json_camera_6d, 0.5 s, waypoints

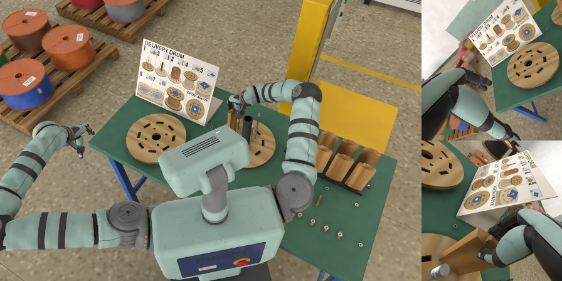R 100 -130 1461, -2 58 81, -65 -63 43, 14, tips 13 26 104, 18 52 106, 3 53 105. L -432 12 1151, 2 57 82, -16 81 -56, 81, tips 13 10 103, 18 -89 104, 3 -90 105. Base. Camera 1289, -1 -57 -82
{"right": {"position": [0.100, -0.130, 1.461], "rotation": [-0.760, 0.520, -0.389, -0.649, -0.626, 0.433], "gripper": 0.014, "thumb": [0.013, 0.026, 0.104], "index": [0.018, 0.052, 0.106], "middle": [0.003, 0.053, 0.105]}, "left": {"position": [-0.432, 0.012, 1.151], "rotation": [0.987, 0.121, -0.104, -0.159, 0.811, -0.563], "gripper": 0.081, "thumb": [0.013, 0.010, 0.103], "index": [0.018, -0.089, 0.104], "middle": [0.003, -0.090, 0.105]}, "base": [0.000, 0.000, 0.000]}

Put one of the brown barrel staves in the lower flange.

{"right": {"position": [0.100, -0.129, 1.461], "rotation": [-0.761, 0.520, -0.389, -0.649, -0.626, 0.432], "gripper": 0.024, "thumb": [0.013, 0.020, 0.104], "index": [0.018, 0.059, 0.106], "middle": [0.003, 0.059, 0.105]}, "left": {"position": [-0.432, 0.012, 1.151], "rotation": [0.987, 0.122, -0.103, -0.159, 0.811, -0.563], "gripper": 0.081, "thumb": [0.013, 0.010, 0.103], "index": [0.018, -0.089, 0.104], "middle": [0.003, -0.090, 0.105]}, "base": [0.000, 0.000, 0.000]}
